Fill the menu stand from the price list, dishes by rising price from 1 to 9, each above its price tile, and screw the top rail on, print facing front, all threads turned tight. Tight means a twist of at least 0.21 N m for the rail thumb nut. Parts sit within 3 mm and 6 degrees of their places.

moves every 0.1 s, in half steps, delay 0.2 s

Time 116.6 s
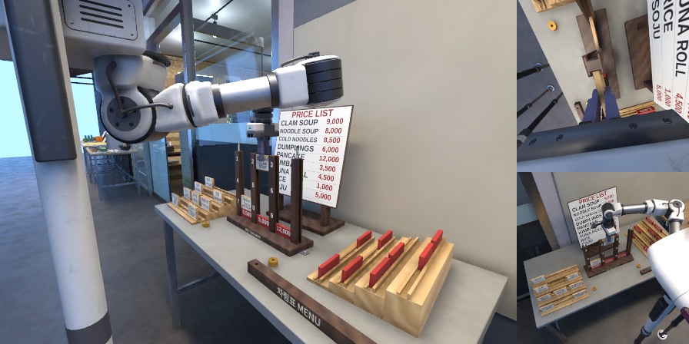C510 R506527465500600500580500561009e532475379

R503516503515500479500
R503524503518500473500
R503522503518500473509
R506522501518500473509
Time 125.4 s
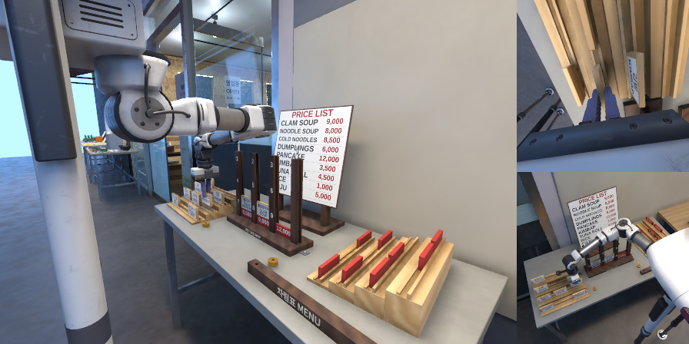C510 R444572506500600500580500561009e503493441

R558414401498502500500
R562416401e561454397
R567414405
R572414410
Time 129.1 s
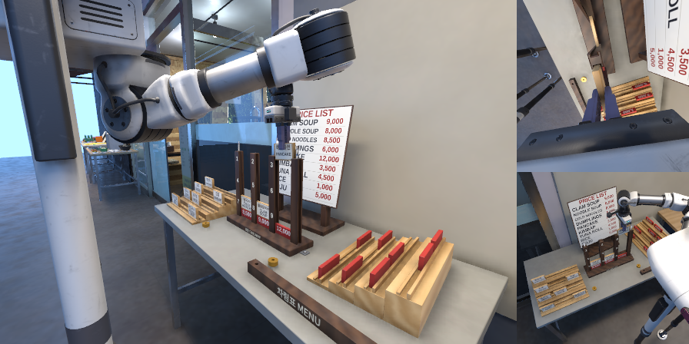C510 R522516443503600496580500560009e528465357

R502554499
R500524498
hold
hold
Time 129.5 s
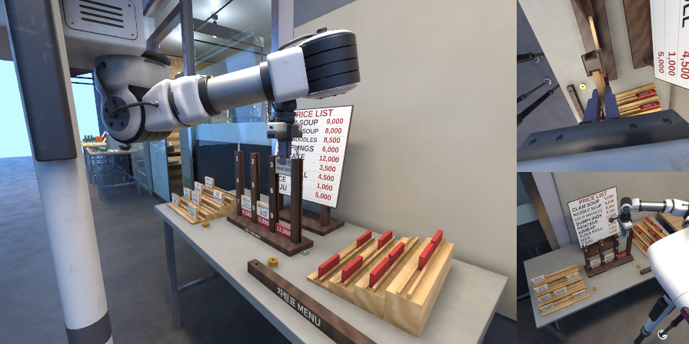C510 R522527443500600500580500560009e529473353

hold
R502502499501500496509
R502506499506500491500
R504512499510500484500
R506518499516500477500
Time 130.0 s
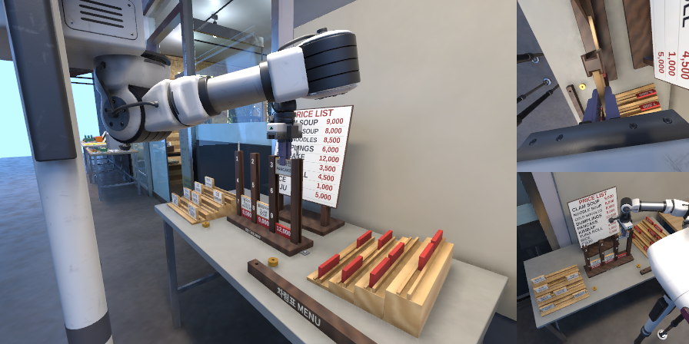C510 R522527443500600501580499560009e529473353

R506524501518500473500
R506522501518500473509
R506522501518502473500
R506524501518500473509
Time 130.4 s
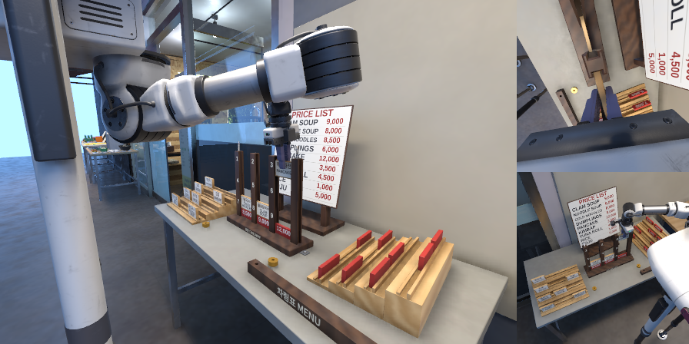C510 R523530443513599510579483559013e528474348

R506534501516500477509
R504550501515500481509
R503572503
R501586502
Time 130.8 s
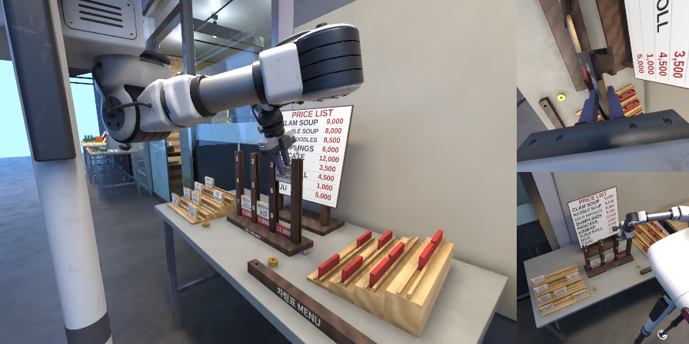C510 R523535443529593521574464556018e526476343

R503596503
R504596501
R504596501
R504594501
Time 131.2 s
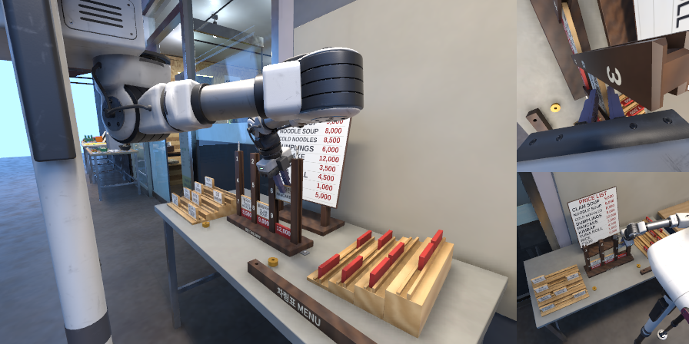C510 R523550443533591525573459555017e527484342

R504576501
R504552501
R504528501
hold
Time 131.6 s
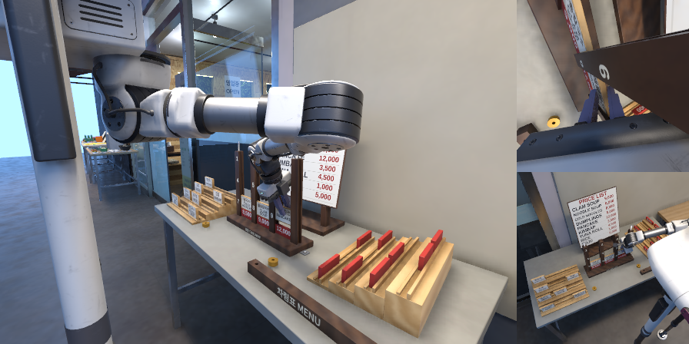C510 R523568443533591525573459555017e528494344

R504508501500500498509
hold
R502506500
hold
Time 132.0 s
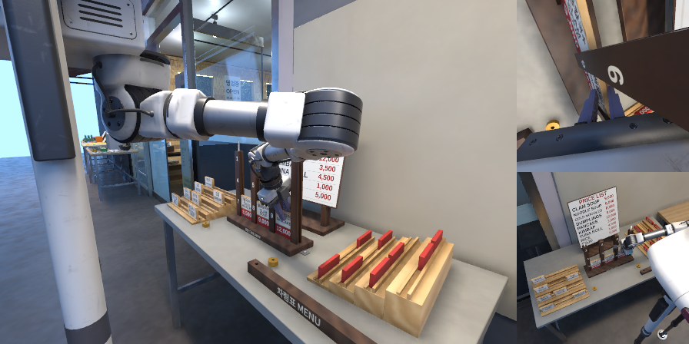C510 R523571443533591526573458554018e527496344

hold
hold
R502504500500500500513
hold
hold
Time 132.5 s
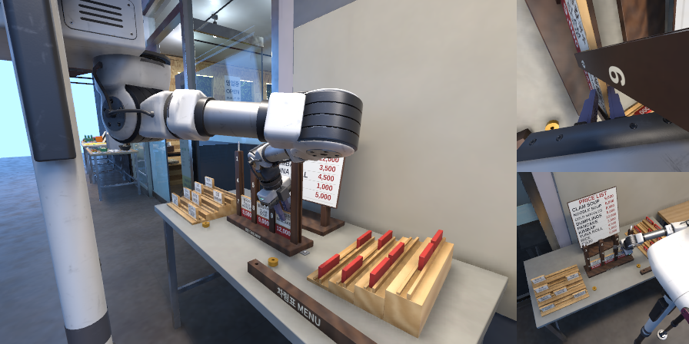C510 R523572443534591525572458554025e528496344

hold
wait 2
R500484500
R500462500e499484496
R500424502e499462494
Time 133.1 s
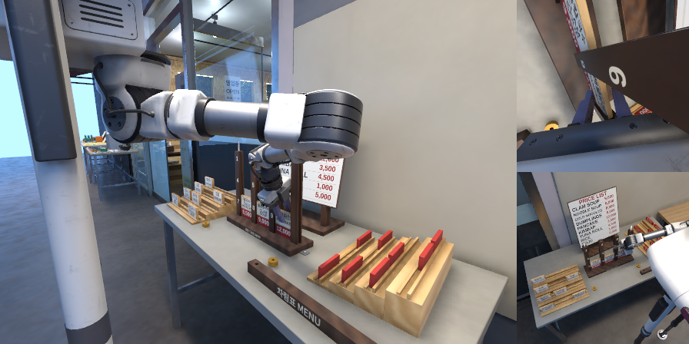C510 R524572444534591526572457554031e527496344

R500394502
R500370500
R500362500500500502500
R498358501497500505500
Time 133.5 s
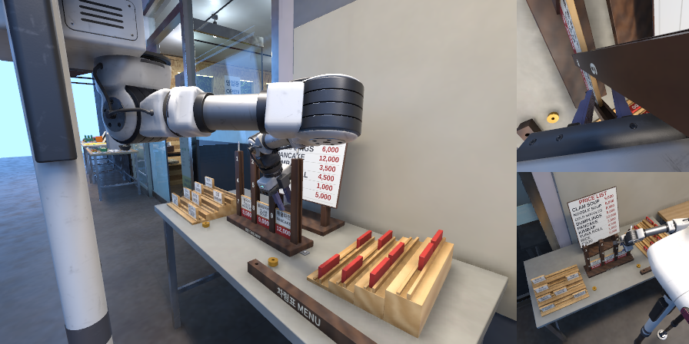C510 R524558444534591526572457554031e527489343

R498362501491502510500e492428506
R498370501485502521500e497438522
R500382500479502530500e500444535
R511396496475508535500e502450544
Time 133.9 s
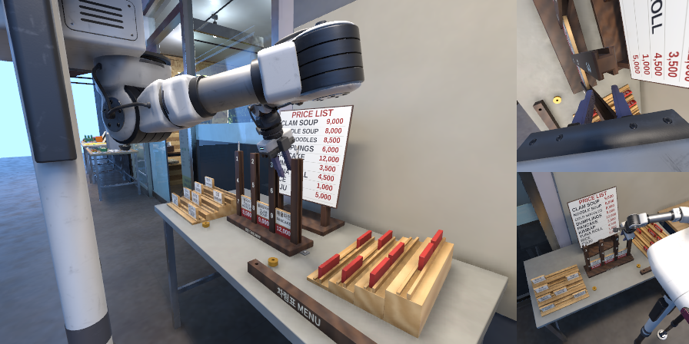C510 R524530443531592523574461555031e525473342

R528416492477522536500
R564458488484546533500
R597502481490568524500
R618544478495578513500
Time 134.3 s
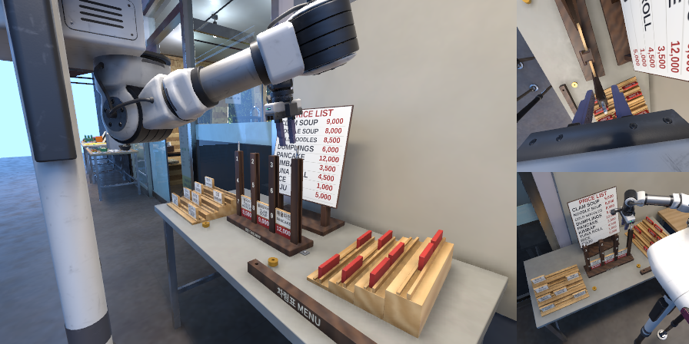C510 R526509442511599507583487554031e525463350

R620566479499580504500
R620580479500580500500
R618584478500578498500
R614592479500574498500
